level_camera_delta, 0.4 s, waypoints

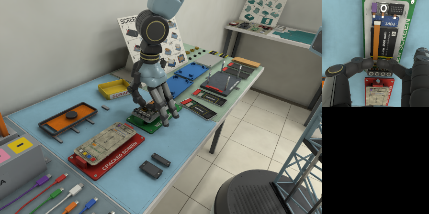R -11 441 646, 0 100 0, 82 0 -57, 6, tips 0 -16 158, 30 107 171, 0 13 160, -30 105 171. Camera 1285, 5 56 83, 100 -10 0

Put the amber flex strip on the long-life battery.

R501504501501501501494t500503498i500506495m500495498r500500500
